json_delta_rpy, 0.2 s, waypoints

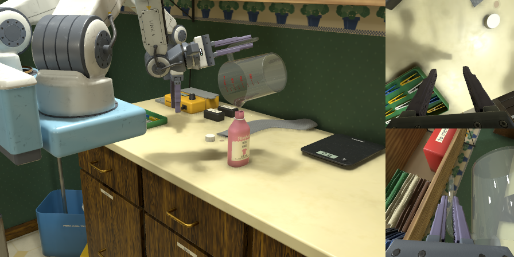R 819 -80 1248, 81 -56 19, 3 -29 -96, 9. L 839 260 994, 0 0 -100, -43 -90 0, 53. Camera -27 -849 1399, 61 72 -33, 76 -65 -1

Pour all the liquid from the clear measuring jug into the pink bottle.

{"right": {"position": {"x": 0.0, "y": 0.0, "z": 0.3}, "rotation": {"roll": -0.1, "pitch": 0.0, "yaw": 0.0}, "grip": 0.00}, "left": {"position": {"x": 0.0, "y": -0.1, "z": 0.3}, "rotation": {"roll": 0.0, "pitch": -0.1, "yaw": 0.1}}}
